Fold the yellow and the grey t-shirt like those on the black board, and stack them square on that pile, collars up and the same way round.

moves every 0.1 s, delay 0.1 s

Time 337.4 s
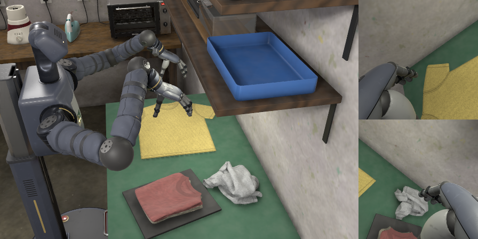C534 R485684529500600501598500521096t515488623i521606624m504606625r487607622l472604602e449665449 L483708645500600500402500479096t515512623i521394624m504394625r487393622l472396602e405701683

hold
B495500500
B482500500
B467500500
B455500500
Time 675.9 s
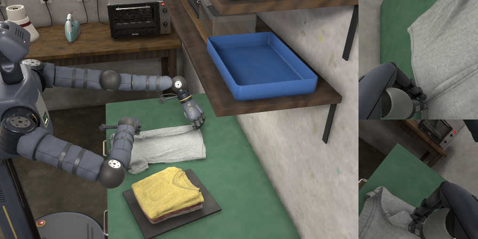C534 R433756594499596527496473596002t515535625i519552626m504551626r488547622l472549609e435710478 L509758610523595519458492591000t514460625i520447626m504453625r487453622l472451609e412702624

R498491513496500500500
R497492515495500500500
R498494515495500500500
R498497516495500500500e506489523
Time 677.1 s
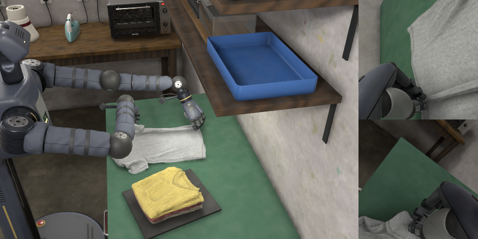C534 R430754612500600505496495600002t515535625i519552626m504551626r488547622l472549609e438702506 L509758610523595519458492591000t514460625i520447626m504453625r487453622l472451609e412702624

R503500483508500500500
R502501481509500500500
R502502483507500500500
R502504486505500500500
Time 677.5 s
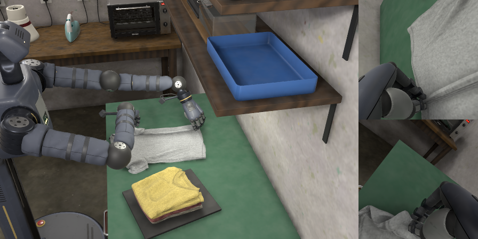C534 R431755605500599515496485599002t515535625i519552626m504551626r488547622l472549609e438706497 L509758610523595519458492591000t514460625i520447626m504453625r487453622l472451609e412702624

R501505489504500500500
R501505491503500501500
R501504494
R500502497
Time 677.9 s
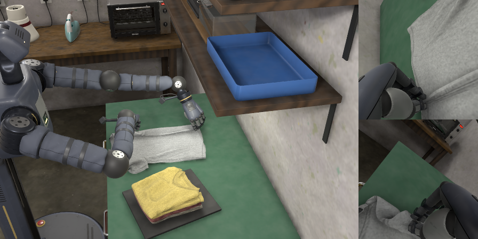C534 R432757601499598521496479598002t515535625i519552626m504551626r488547622l472549609e437709489 L509758610523595519458492591000t514460625i520447626m504453625r487453622l472451609e412702624

hold
hold
hold
hold
R500500500499500500500t502523492i501487495m501494497r500501500l500501500 L500500500499500499500t503478491i500514494m501504497r500499500l500499500
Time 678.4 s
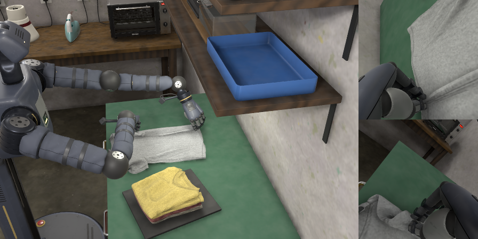C534 R432757601499598521496479598002t515535625i519552626m504551626r488547622l472549609e437709488 L509758610523595519458492591000t514460625i520447626m504453625r487453622l472451609e412702624

R500500500497500499500t501512496i502497499m500502499r499508500l499507501 L500500501498500499500t502490495i501505497m500495499r500493500l499494501
R500500500495500499500t500498499i501510500m500511500r500515500l499513501 L499501501497499499500t501506498i502491500m501491498r500488500l499485501
R500500499494500500500t499492499i500513499m500513499r500517500l500515500 L499501500496499498500t501513499i501488500m500487500r500486500l500483500
R500500498494500500500t499489499i499515499m500513499l501513499 L500501500496499498500t500515500i500487499m501486500r501491499l501487500
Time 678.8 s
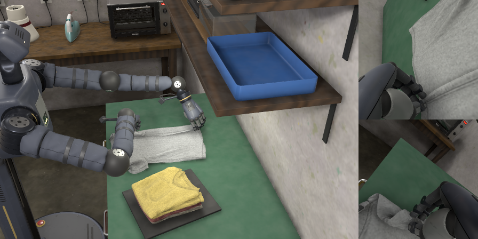C534 R432757600500599515496485599008t516535624i521557626m504558626r487558622l471559610e437708490 L509758610524596516458495590001t515461623i521443626m504447624r487444622l471441610e412704626

R501500498494500500500t499492500i500509499m500507500r500507500e504488507 L500500499496499498500t500509501i500494499m500489501r500492500l501494499
R501500495493500500500t500497500i500503500 L500500497496499498500r500495500
R501500493493500500500i500499500m500499500 L500501495496499498500m500498501
R501501491493500500500t500501500m500499500l500501500 L501500492497500498500i500501500
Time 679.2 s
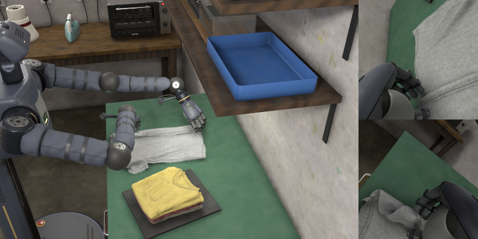C534 R432757598500600505496495600027t515526624i521568625m504568625r487567622l472569609e439703492 L509758609527596511456502590024t515473624i521434625m504434625r487434622l473432609e410707629

R502501488494500500500 L501500491497500499500
R502500487495500500500 L501501490497499499500
R502500487496500500500 L501501491
R502500488 L501500492499499500500
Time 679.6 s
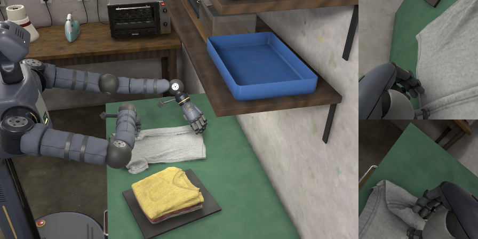C534 R433757593500600497496503600025t515527624i521567625m504567625r487568622l472569609e439701492 L509759605529595507456507589024t515473624i521434625m504434625r487434622l473432609e409709628

R502500488499500500500 L502499493
R502500488 L501499494500499501500
R501500488499500500500 L501499494
R501500490 L500499496
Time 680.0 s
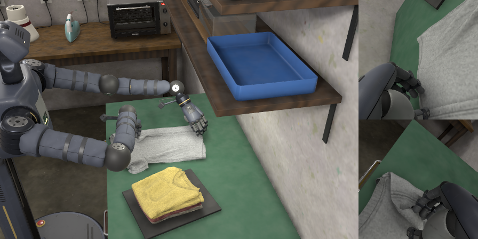C534 R434757588500600495496505600025t515527624i521567625m504567625r487568622l472569609e439700487 L510759602528596507454507589024t515473624i521434625m504434625r487434622l473432609e410708626

R501499491 L500499498500499501500
R501498491 L499498500
R500496492 L498496500499499501500
R500494493501500500500 L497495500
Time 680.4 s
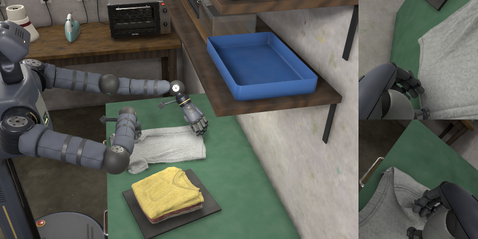C534 R434757583500600495496505600025t515527624i521567625m504567625r487568622l472569609e439699483 L510758601527596507453507588024t515473624i521434625m504434625r487434622l472432609e410708626

R500492493501501500500 L498493500
R500491493 L497491500500499501500
R500489493501501500500 L497490500500498501500
R500487494502501500500 L496489500
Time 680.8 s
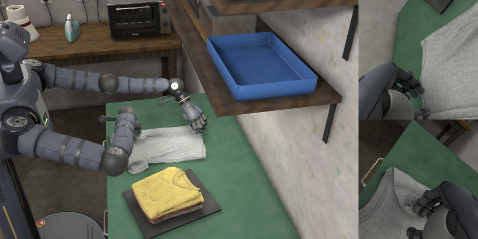C534 R435753580500600496497504600025t515527624i521567625m504567625r487568622l472569609e438698480 L509754601526596507452507587024t515473624i521434625m504434625r487434622l472432609e409708628

R500487495502501500500 L496488500499499501500
R499487496501501500500 L497488501
R499488497501501500500 L497489501500499500500
R500491498 L497492501500499501500e497496508
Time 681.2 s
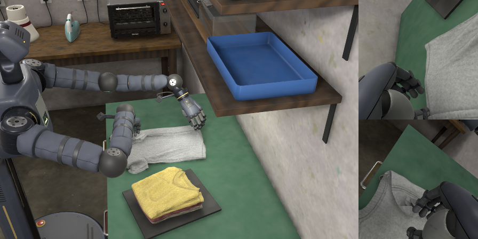C534 R434747578500600499499501600025t515527624i521567625m504567625r487568622l472569609e438696476 L507749601525597506450507587024t515473624i521434625m504434625r487434622l473432609e408708631

R500494499501500500500 L498494501
hold
R500499500
hold
hold
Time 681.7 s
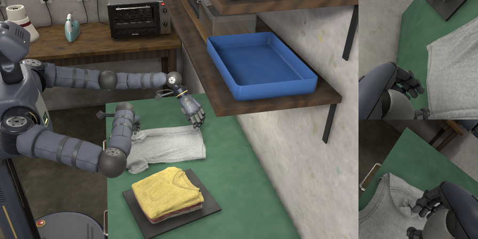C534 R435745578500600500499500600025t515527624i521567625m504567625r487568622l472569609e438695475 L506747602524597507450506586024t515473624i521434625m504434625r487434622l473432609e408707634

R499500502t500504500i500496500m500496500r500495500l500496500 L493499501t500495500i500503500m500504500r500504500l500504500
R499500504i500495500m500495500l500495500 L486500503499501501500t500496499i500501500m500501500
R499500507t500504500i500495500m500495500r500495500l500495500 L479501506499502502500t501490498i500504499m500503499
R499501509500499500500i500499500m500499500r500497500l500497500 L475500507499502503500t500499500i500501500m500501500
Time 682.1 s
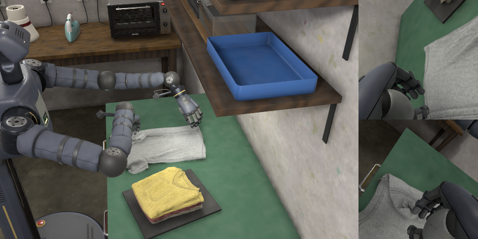C534 R434745579500600500499500600018t515530624i521563625m504563625r487563622l472565609e438695475 L502747602523597506451507587018t515469624i521436625m504436625r487437622l472435609e406709637

R499501509500498500500t501505499i500497499m500499499 L472500507498502504500t500493498i500504499m500503499
R499501510t500502500i500499500m500499500e503497511 L472500506498502504500t499503501i500501501m500502500
R499502510499499500500t500505499i500496499m500498500 L473501505499503504500t500497500i500501500
R499502510499498500500t501511497i500494498m500496499 L473501505499503504500t500504502i500499501
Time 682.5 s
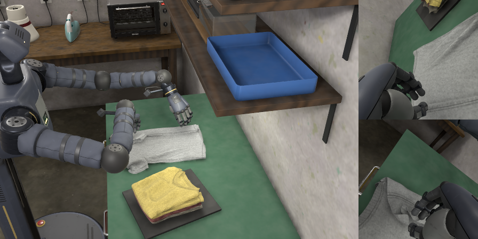C534 R434746583500600499497501600013t515534624i521561625m504561625r487561622l472563609e439695480 L490747605519598503453506588011t515465623i521439625m504439625r487438622l472436609e399714646

R500502510499498500500t500501500i500499500m500499500 L473501504498502504500
R499503510499498500500t500496501i500503501m500501500 L474501503498502504500
R499503510499498500500t499493502m500502501 L474501503499503504500t500501500
R499503510499498500500 L474501503499503504500
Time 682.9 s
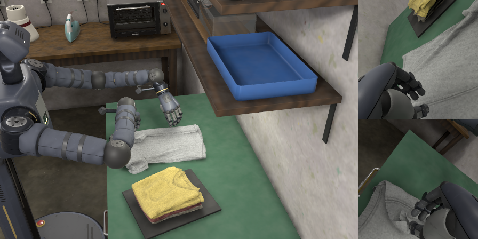C534 R434747588500600498494502600009t515535624i521560625m504560625r487561622l472563609e440695485 L478748606513599500456506590014t515468625i521438626m504439625r487438622l472436609e392717653

R500504511499498499500 L475501503499502504500
R499504511499497499500 L474503502498502504500
R499506512499497500500 L472505502498503504500e483503514
R499508513498497500500 L471508502498503504500
